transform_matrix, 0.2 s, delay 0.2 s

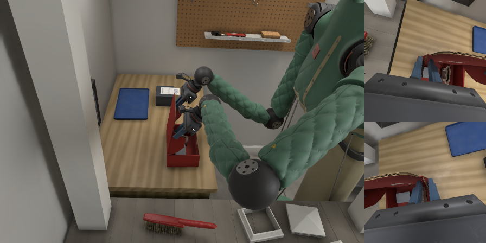R 698 -115 974, 59 11 -80, 12 -99 -5, 17. L 679 92 974, 60 -2 -80, 4 -100 5, 16. Base. Camera 663 1015 1771, 0 -79 -62, -100 -4 6
right matrix: 0.795 0.123 0.595 0.698 0.067 -0.991 0.115 -0.115 0.604 -0.051 -0.796 0.974; gripper: 0.017
left matrix: 0.798 0.037 0.601 0.679 0.061 -0.998 -0.019 0.092 0.599 0.052 -0.799 0.974; gripper: 0.016
base: 0.000 0.000 0.000

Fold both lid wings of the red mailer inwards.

right matrix: 0.794 0.084 0.602 0.696 0.067 -0.996 0.050 -0.115 0.604 0.001 -0.797 0.973; gripper: 0.000
left matrix: 0.795 0.079 0.601 0.677 0.062 -0.997 0.048 0.092 0.603 -0.001 -0.798 0.973; gripper: 0.000
